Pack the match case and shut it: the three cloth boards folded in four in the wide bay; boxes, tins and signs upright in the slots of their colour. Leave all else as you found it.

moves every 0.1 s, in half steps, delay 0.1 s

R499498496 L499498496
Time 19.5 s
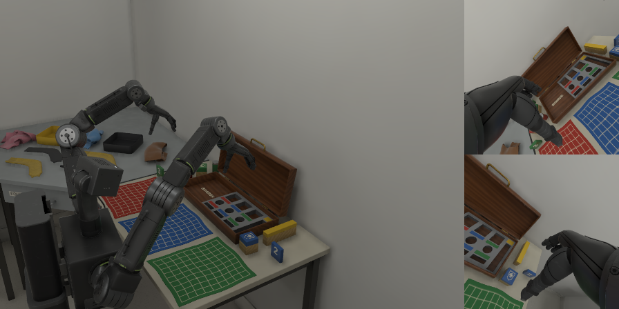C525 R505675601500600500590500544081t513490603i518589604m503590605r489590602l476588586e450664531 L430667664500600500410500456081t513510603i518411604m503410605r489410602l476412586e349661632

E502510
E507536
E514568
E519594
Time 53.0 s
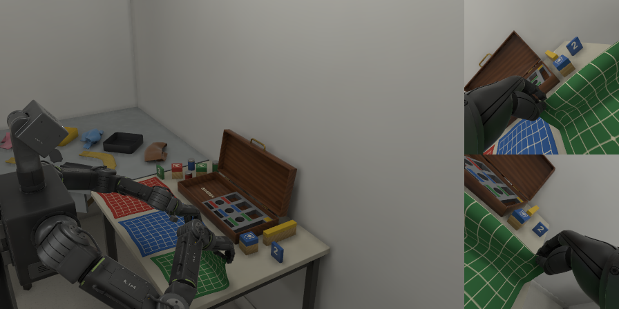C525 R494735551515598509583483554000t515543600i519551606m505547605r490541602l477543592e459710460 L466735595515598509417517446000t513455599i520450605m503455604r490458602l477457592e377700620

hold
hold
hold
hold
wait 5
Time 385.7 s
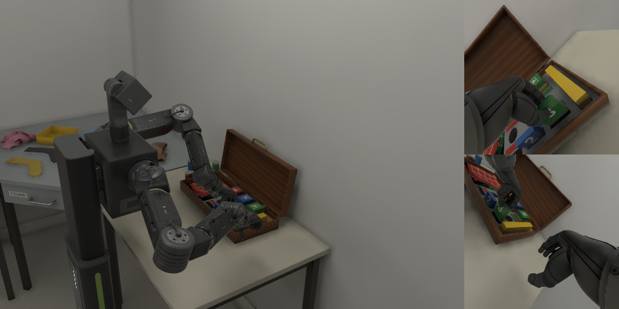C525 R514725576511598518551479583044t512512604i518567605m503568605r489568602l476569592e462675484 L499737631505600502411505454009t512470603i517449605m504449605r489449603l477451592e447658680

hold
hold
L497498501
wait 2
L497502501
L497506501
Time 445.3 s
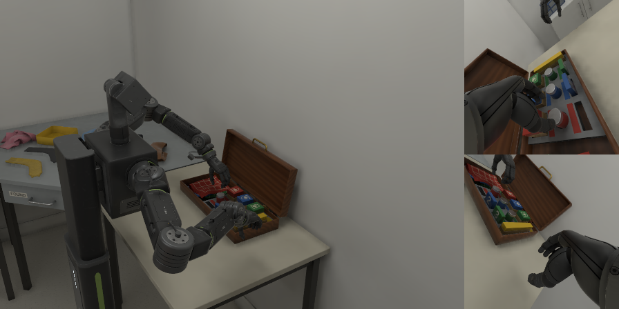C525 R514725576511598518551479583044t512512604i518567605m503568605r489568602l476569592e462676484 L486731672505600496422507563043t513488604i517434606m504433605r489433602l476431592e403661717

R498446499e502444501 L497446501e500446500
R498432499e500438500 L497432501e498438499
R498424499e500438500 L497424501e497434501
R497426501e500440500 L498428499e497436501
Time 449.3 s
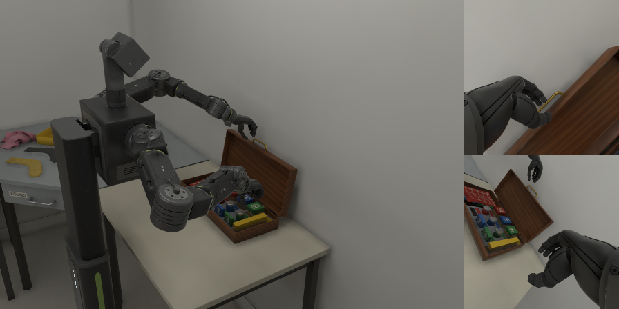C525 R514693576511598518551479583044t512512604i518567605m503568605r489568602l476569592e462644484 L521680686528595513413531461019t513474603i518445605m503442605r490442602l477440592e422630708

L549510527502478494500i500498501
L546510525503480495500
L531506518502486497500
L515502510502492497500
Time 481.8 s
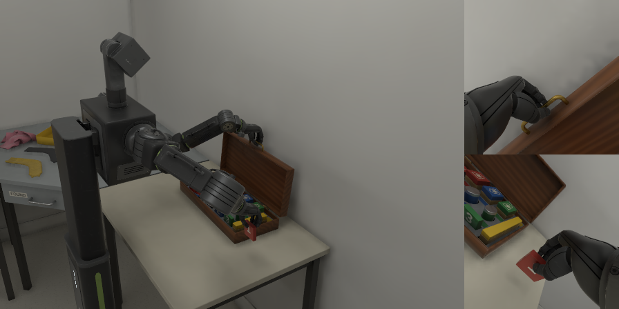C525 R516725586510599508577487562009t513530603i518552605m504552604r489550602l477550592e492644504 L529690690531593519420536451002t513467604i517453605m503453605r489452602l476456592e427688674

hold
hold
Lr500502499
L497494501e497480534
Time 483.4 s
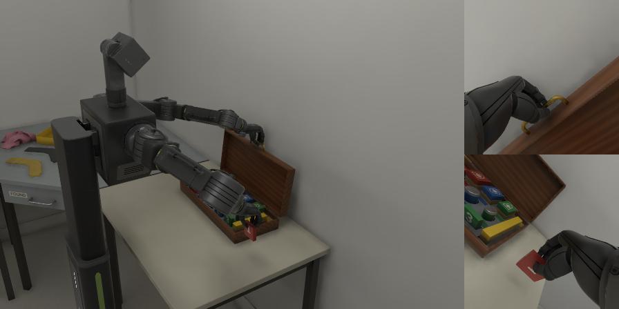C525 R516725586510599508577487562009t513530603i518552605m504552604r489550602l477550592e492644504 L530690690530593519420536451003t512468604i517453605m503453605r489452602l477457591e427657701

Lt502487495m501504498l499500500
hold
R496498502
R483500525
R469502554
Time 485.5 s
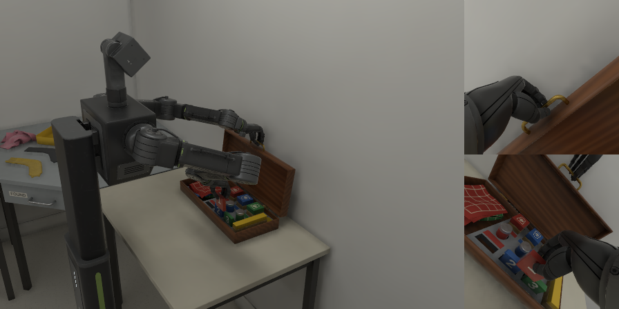C525 R487728644510599507579488561009t513530603i518552605m504552604r489550602l477550592e509658572 L530690691530593519420536451002t513468604i518453605m504453605r490452602l476456592e427656701

R467500569e478484588
R467500569e473492581
R465500568499502502500e472500572
R465502568e469506566
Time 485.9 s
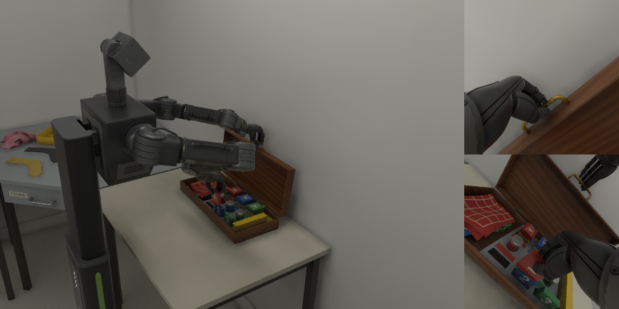C525 R482729654510599507579488561009t513530603i518552605m504552604r489550602l477550592e506656583 L530690691530593519420536451002t513467604i518453605m504453605r490452602l476456592e427656701

R465502568m499497499r501499500e466508562
R466502566
R473510549
R484520528
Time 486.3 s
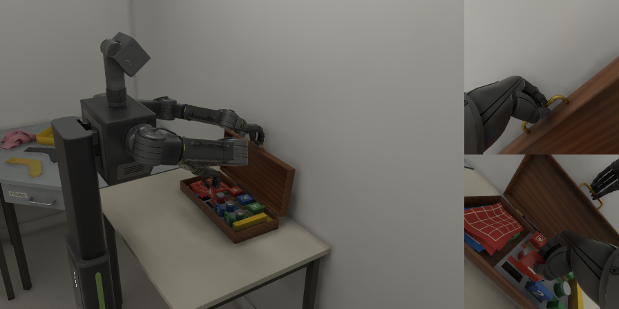C525 R477729665509599506579489560009t513530603i518552605m503552604r490551602l477550592e501657594 L530690691530593519420536451002t513467604i518453605m504453605r490451602l476456592e427656701

R493528510
R497532501 Ll502501500
R498534496
R498534496
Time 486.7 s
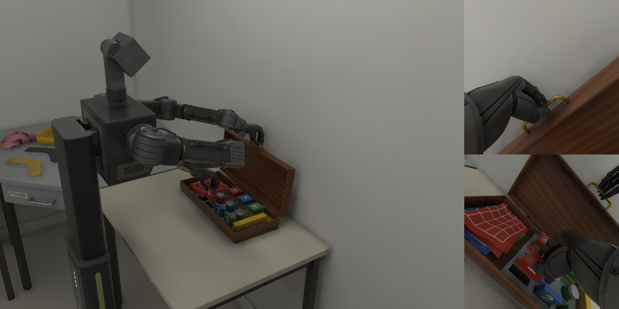C525 R476734667509599506579489560009t513530603i518552605m503552604r490551602l477550592e498661597 L530690691530593519420536451002t513467604i518453605m504453605r490451602l477456592e427656701

R497526498
Re495504504
hold
hold
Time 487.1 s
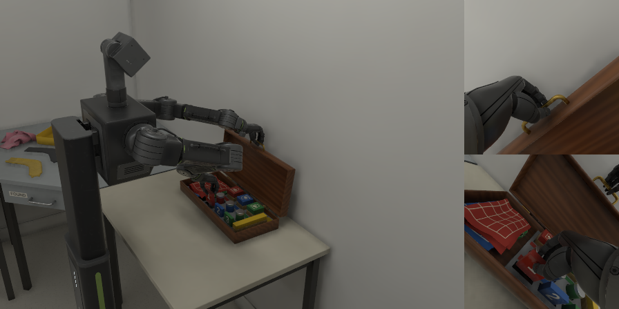C525 R476738667509599507579489560009t513530603i518552605m503552604r490551602l477550592e496663597 L530690691530593519420536451002t513467604i518453605m504453605r490451602l477456592e427656701

Lr500502499l499500500
hold
R498498499
R498502499
R498504499
R498506499
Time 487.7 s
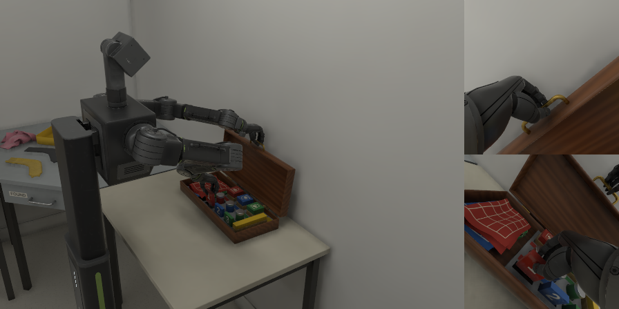C525 R476738667509599507579489560009t513530603i518552605m503552604r490551602l477550592e496663598 L530690691530593519420536451002t513467604i518453605m504453605r490452602l477456592e427656701

R498508499
R498510499
R498512499
R498512499
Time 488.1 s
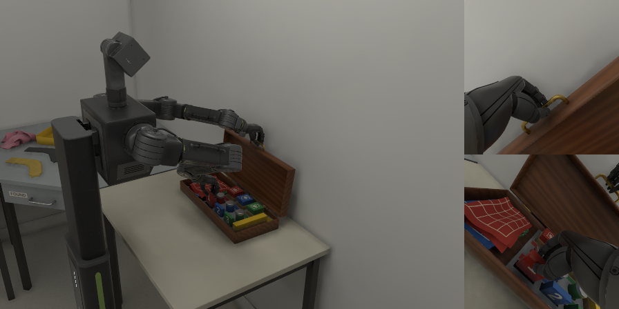C525 R476740667509599507579489560009t513530603i518552605m503552604r490551602l477550592e496664598 L530690691530593519420536451002t513467604i518453605m504453605r490452602l477456592e427656701

R498512499
R498514499
R498516499
R498518499
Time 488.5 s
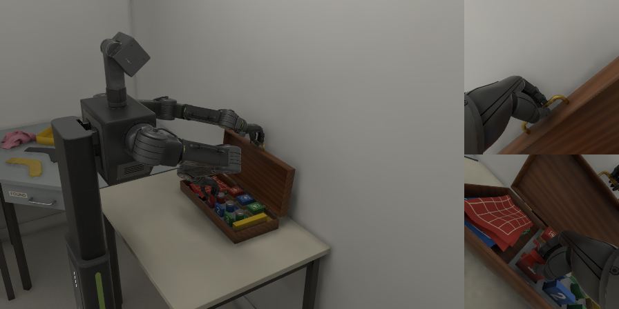C525 R476743667509599507579489560009t513530603i518552605m503552604r490551602l477550592e495666597 L530690691530593519420536451002t513467604i518453605m504453605r490452602l477456592e427656701

R498516499
R498512499
R498508499
R497506498
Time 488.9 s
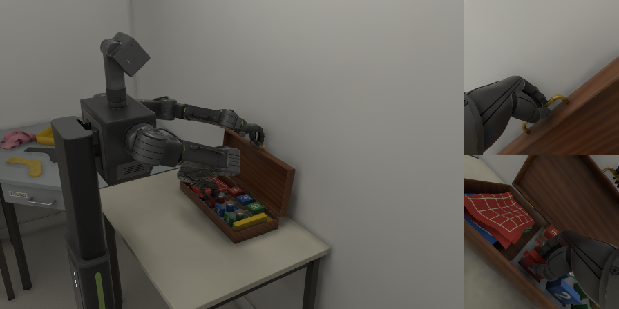C525 R476745667509599507579489560009t513530603i518552605m503552604r490551602l477550592e494667597 L530690691530593519420536451002t513467604i518453605m504453605r490452602l477456592e427656701

R497504498
hold
hold
R498502499t499511496i500492498m501497499
Rt499510497i500493498
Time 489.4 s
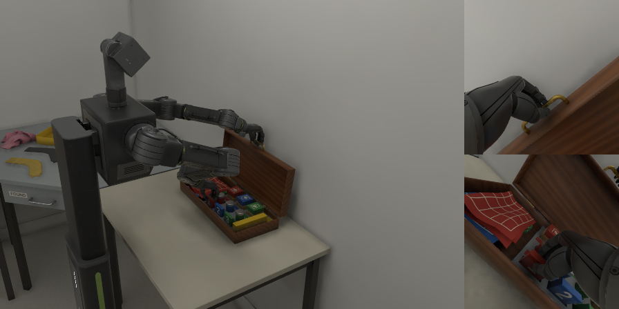C525 R476746667509599507579489560009t513530603i518553605m503552604r490551602l477550592e494668597 L529690691530593519420536451002t513467604i518453605m504453605r490452602l477456592e427656701

Rt500506498i500496499m500498499r500499500
Rt500501500i500499500m499500500r500499500
Rt500499500i500501500m499501500r500501500l500501500
R498502499t500499500i500501500m500501500r500502500l500502500
Rt500499500i500502500m500502500r500503500l500503500
hold
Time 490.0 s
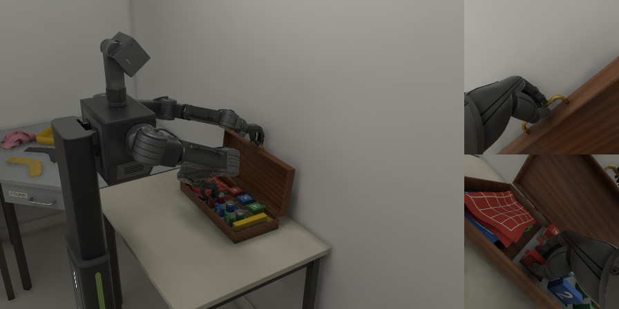C525 R476746667509599507579489560013t513528604i518554605m502553604r490552602l477552592e494668597 L529690691530593519420536451002t513467604i518453605m504453605r490452602l477456592e427656701

Rt500499500
hold
Rt500495500i500502499m500502500r500504500l500506500
Rt500494501i500502500m501503501
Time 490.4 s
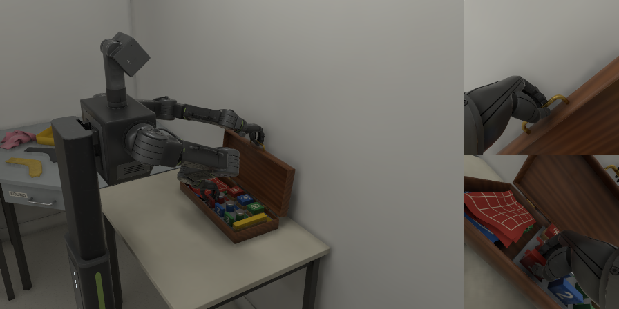C525 R476746667509599507579489560015t513527604i518556605m502554604r490554602l477554592e494668597 L530690691530593519420536451002t513467604i518453605m504453605r490452602l477456592e427656701

hold
Rl500502500
R498496499
R498488499t500499500
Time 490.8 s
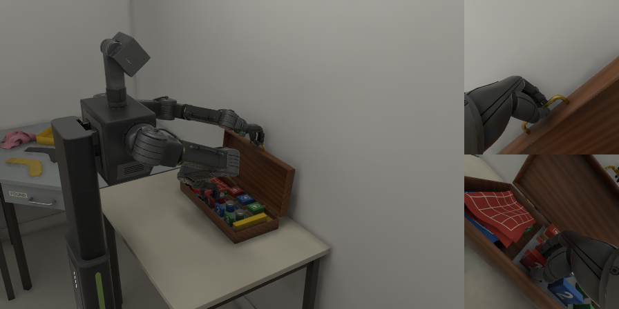C525 R476746667509599507579489560023t513522605i518558605m503557605r490558602l477559592e494668597 L530690691530593519420536451002t513467604i518453605m504453605r490452602l477456592e427656701

R498478499m500501500e508484503 Lr500501500l500501500
R498472499e509478504
R498472499
R500470500
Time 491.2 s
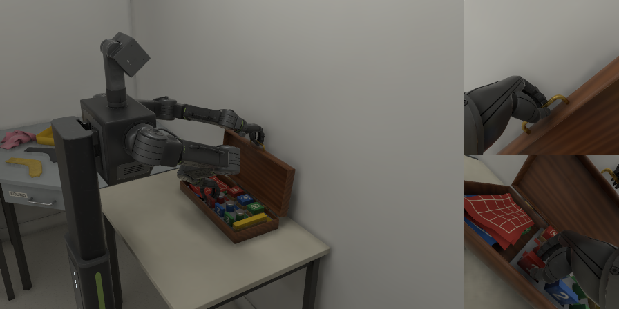C525 R476743667509599507579489560024t513521605i518558605m503558605r490558602l477559592e495667598 L529690691530593519420536451002t513467604i518453605m504453605r490451602l477456592e427656701

R498472499t500499500r500501500l500501500
R498470499
R499472490t500498500i500502500m500501500r500502500l500502500
R508474469501498498500
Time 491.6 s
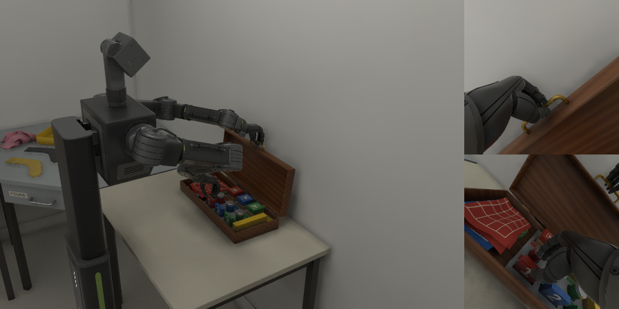C525 R477739667509599507579489560025t512521605i518558605m503558605r490559603l477560592e496664598 L530690691530593519420536451002t513468604i518453605m504453605r490452602l477456592e427656701

R515476448502496497500t500498500i500502500m500502500r500502500l500502500
R522476433503494495500e539476449
R524476427503494495500t500498500i500502500m500503500r500502500l500502500e539472444
R522478426503494495500m500502500e539470442
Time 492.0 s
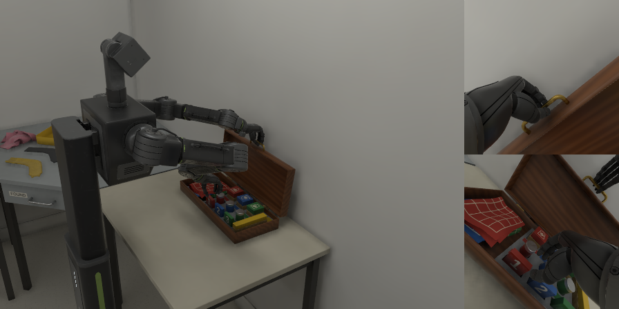C525 R479735659511599508578486562029t512519605i518560605m503560605r490561603l477562592e501661592 L530690691530593519420536451002t513468604i518453605m504453605r490452602l477456592e427656701

R522476426503494495500t500497500i500503500m500502500r500502500l500502500
R522478426502494497500i500502500
R526478424502494497500m500502500r500502500l500502500
R531482417502492497500e530470419
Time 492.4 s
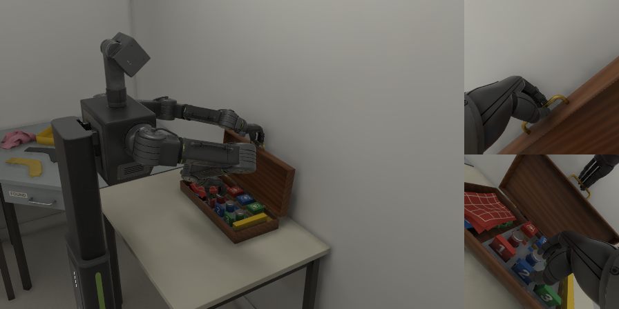C525 R484731647513599511575483564034t512516605i518563605m503562605r490563603l477564592e507656582 L530690691530593519420536451002t513468604i518453605m504453605r490452602l477456592e427656701

R536484409502492497500t500499500i500501500l500502500e528466406
R539486404501490498500e524472384
R541486402501490498500t500498500i500502500m500501500r500501500e514486363
R541486402501490498500e501498342
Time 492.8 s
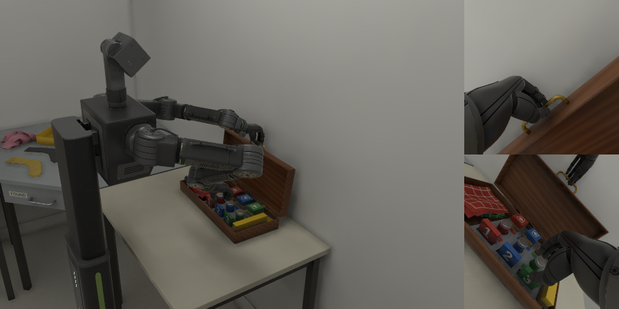C525 R491728631513598513571481568036t512515605i518564605m503564605r490564603l477566592e512651560 L530690691530593519420536451002t513468604i518453605m504453605r490452602l477456592e427656701

R541486402502490497500m500501500r500502500l500501500e485504334
R542486401502490497500m500501500e470500332
R543484402502490497500t501499500i500501500m500501500l500501500e455494336
R543484402502490497500m500501500e441488339
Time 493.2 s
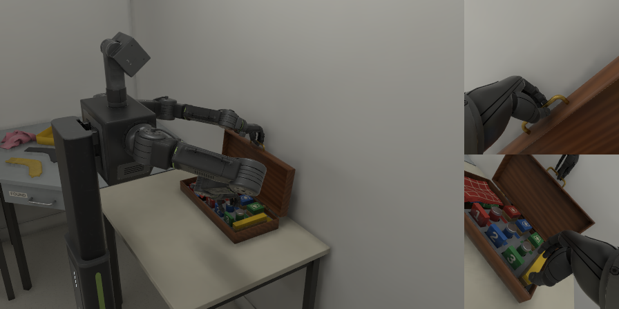C525 R497726617514598515567480572038t512514605i518565605m503565605r490566603l477567592e511652540 L530690691530593519420536451002t513467604i518453605m504453605r490451602l477456592e427656701

R543484402502490497500t500498500i500501500m500501500r500501500l499501500
R542486401502490497500m500501500
R541486402501490498500i500501500m500502500r500502500l500502500
R541486402501490498500t500499500m500501500
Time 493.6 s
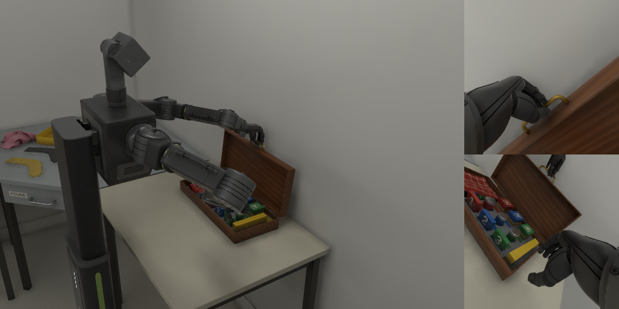C525 R506724599514597517561478576041t512512605i518566605m503566605r490567603l477568592e497647510 L530690691530593519420536451002t513467604i518453605m504453605r490451602l477456592e427656701

R542486403503490499500t500499500i500502500m500501500
R542484403504490498500t500499500m500501500
R536486413502490497500
R522490441
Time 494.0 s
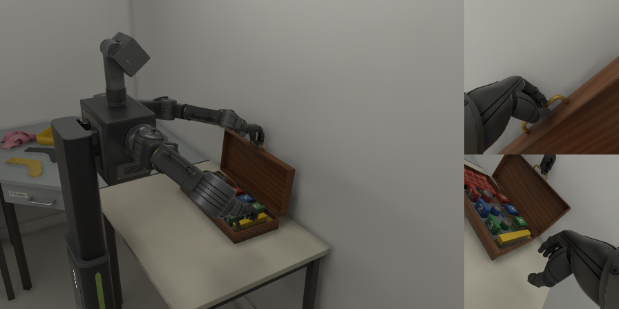C525 R513722583514597519557476579044t512511605i518568605m503568605r490568603l477569592e483642495 L530690691530593519420536451002t513467604i518453605m504453605r490451602l476456592e427656701

hold
hold
hold
hold
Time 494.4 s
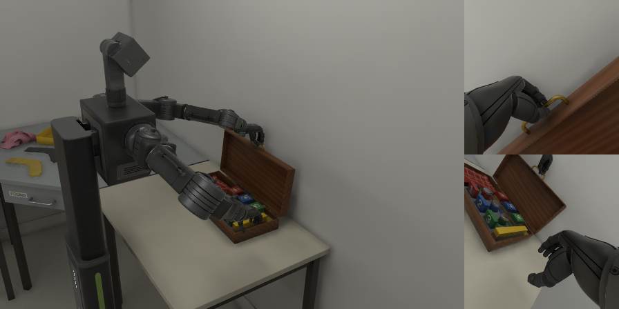C525 R515721579514597520555476580044t512511605i518568605m503568605r490568603l477569592e480641493 L530690691530593519420536451002t513467604i518453605m504453605r490451602l476456592e427656701

hold
Le501526491
Le496556481
Lm500503499r500502499e498580467
L496494499e498588456
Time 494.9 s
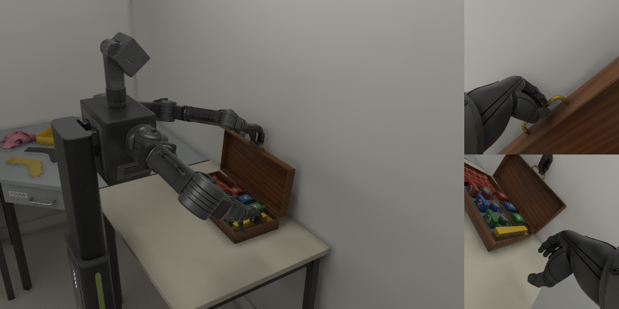C525 R515721579514597519555476580044t512511605i518568605m503568605r490568603l477569592e480641493 L530690691530593519420536451002t513468604i518453605m504453605r490451602l476456592e426659700

R497498501 L496496499499498497500e499588447
Le503584437
L496496499e504580428
Le507570428
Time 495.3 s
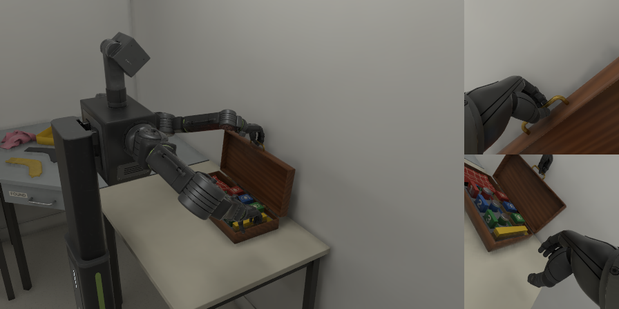C525 R515721579514597519555476580044t512511605i518568605m503568605r490568603l477569592e480641493 L530689691531593518420536451002t513468604i518453605m504453605r489452602l477456592e426674693

L489496498
L483494493
L476492489502500497500
L471492486503500495500
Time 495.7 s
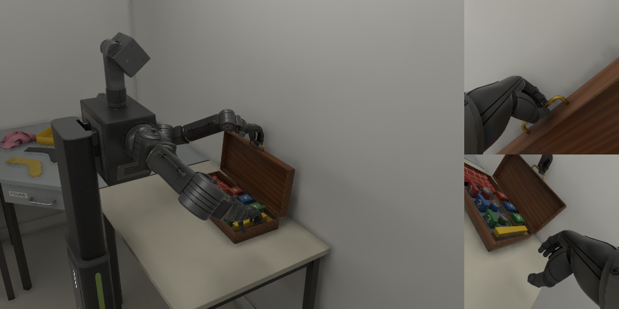C525 R515721579514597519555476580044t512511605i518568605m503568605r490568603l477569592e480641493 L529689690531593519421536451002t513468604i518453605m504453605r489452602l477456592e426683684

L466492482
L461492479503498495500
L456494476502498494500e474516507
L454494475503500492500e471520505
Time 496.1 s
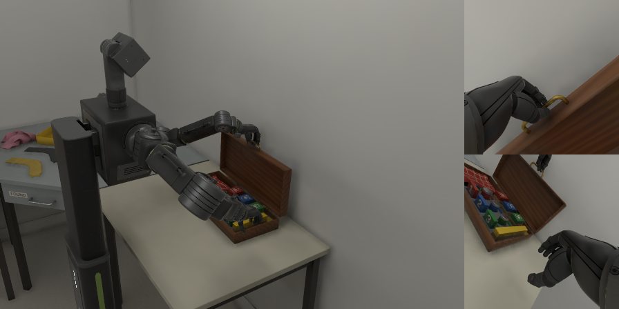C525 R515721579514597519555476580044t512511605i518568605m503568605r490568603l477569592e480641493 L524689688533592520422539452002t513468604i518453605m504453605r489452602l477456592e423686684

L451496473502500494500e467528495
L449498471503500495500e466532490
L448500470503500495500
L448504470504500493500
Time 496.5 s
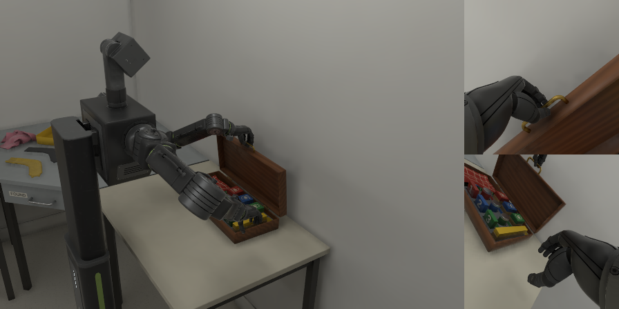C525 R515721579514597519555476580044t512511605i518568605m503568605r490568603l477569592e480641493 L517688683536590522423543452003t513468604i518453605m504453605r489452602l477456592e417690684

L448506470503500492500r501501500
L448508470503500492500
L448510470503500492500
L448512470503500492500t501487495e459530485
